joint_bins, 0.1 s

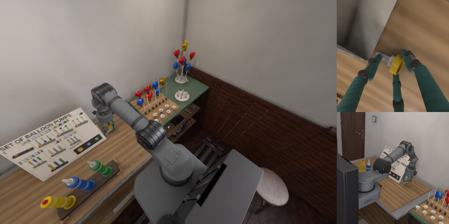R joints -2 -7 65 76 -154 -43 -63, 673 126 37, 4 17 -99, 95 -32 -2, 57. Torso joints 809. Base. Camera -6 115 847, 45 -44 -78, -70 -71 0

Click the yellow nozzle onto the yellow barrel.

129 127 118 137 130 129 128 96 128 128 128 128
